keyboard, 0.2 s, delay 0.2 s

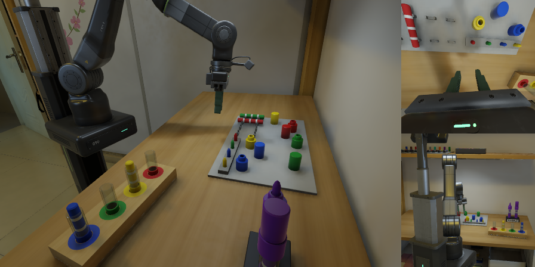R 47 247 692, -9 99 -10, -17 -12 -98, 34. Base. Camera 370, -2 44 90, 100 5 0

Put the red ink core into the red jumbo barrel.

> d26 f11 w39 i1 e3 l5
